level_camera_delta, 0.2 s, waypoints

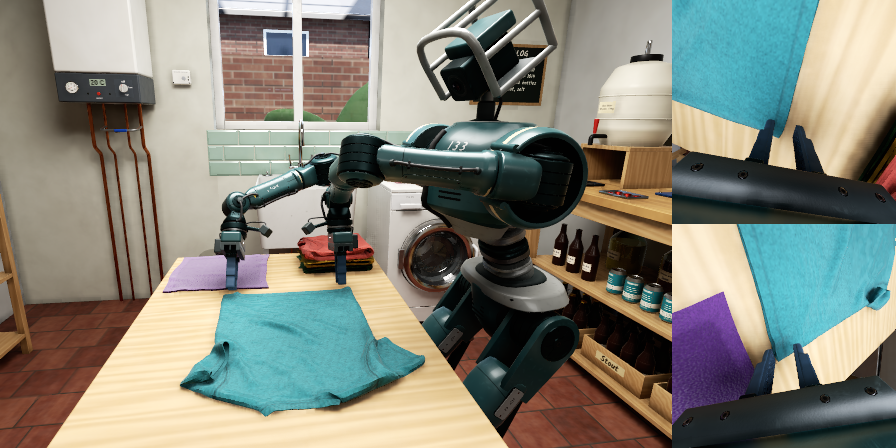R -254 399 913, 4 84 -55, 10 -55 -83, 27. L 16 398 953, 4 96 -26, -16 26 95, 27. Base. Camera 1230, 0 26 97, 100 -1 0

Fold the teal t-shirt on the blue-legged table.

R501492501502501500500 L500490498502501500500 B500500500
